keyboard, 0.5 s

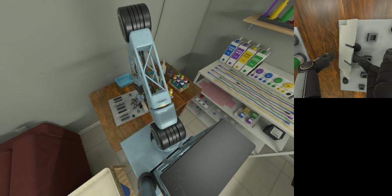R -36 892 560, 8 100 3, -91 8 -40, 52, tips 0 -39 176, 30 123 159, 0 36 178, -30 125 157. Camera 948, 0 82 57, 100 0 0

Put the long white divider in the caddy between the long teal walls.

> d4 r4 w2 x1
